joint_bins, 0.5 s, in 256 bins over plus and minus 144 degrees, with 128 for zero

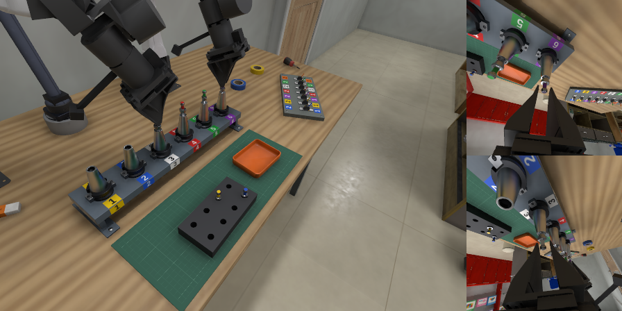R joints 48 15 83 50 79 -17, 336 32 152, 20 51 -84, -92 38 1, 21. L joints 8 -8 105 59 99 19, 355 273 154, 42 10 -90, -24 97 0, 20. Camera 686 -269 472, -32 65 -69, 85 52 9

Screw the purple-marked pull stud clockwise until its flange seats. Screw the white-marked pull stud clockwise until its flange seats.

124 139 112 148 111 88 0 132 135 121 141 141 171 0
